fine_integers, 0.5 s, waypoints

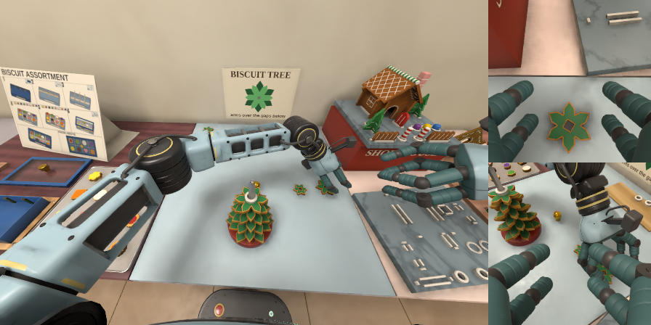R 343 -267 217, 40 69 -60, 87 -50 0, 35, tips 19 -26 131, 19 25 131, -19 26 131, -19 -25 131. L 454 -264 65, 0 -69 -72, -100 0 0, 63, tips 19 38 131, 19 -41 131, -19 -40 131, -19 41 131. Base. Head 3 47. Camera 132 2 459, 68 4 -73, 5 -100 0
34315,-26711,21716,-21378,-12358,-10665,3495,1859,-2571,13131,1857,2544,13101,-1857,2585,13078,-1857,-2531,13084,45376,-26382,6499,17743,-17741,7134,6321,1857,3800,13084,1857,-4141,13117,-1857,-3982,13134,-1857,4097,13124,0,0,0,525,8204

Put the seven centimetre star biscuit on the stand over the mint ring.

34319,-26710,21716,-21376,-12356,-10668,3500,1859,-2575,13127,1857,2553,13096,-1857,2545,13092,-1857,-2529,13089,45468,-26307,2842,17688,-17681,7197,5400,1857,3480,13083,1857,-3545,13116,-1857,-3528,13129,-1857,3557,13121,-6,-1,1,545,8202
